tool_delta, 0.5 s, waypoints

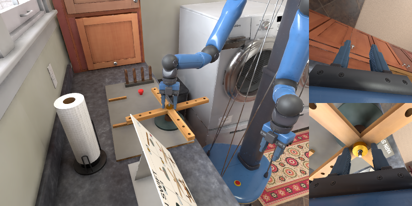R 50 569 803, -2 99 -17, 99 -1 -16, 48. L 429 613 519, -2 100 -4, 49 -3 -87, 45. Base. Camera 683, -2 56 83, 100 4 0

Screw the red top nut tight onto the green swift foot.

R503493467499501494500 L500500500 B500500500
